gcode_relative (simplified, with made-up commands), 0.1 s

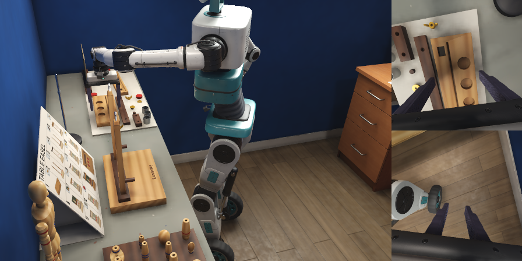R 71 -340 486, 0 0 -100, 0 -100 0, 42. L 560 78 855, 0 0 -100, 87 49 0, 115. Base. Camera -175 1515 1728, 17 -83 -54, -98 -22 3

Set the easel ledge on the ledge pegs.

T2 G91 G1 X0.3 Y-0.2 Z-4.5
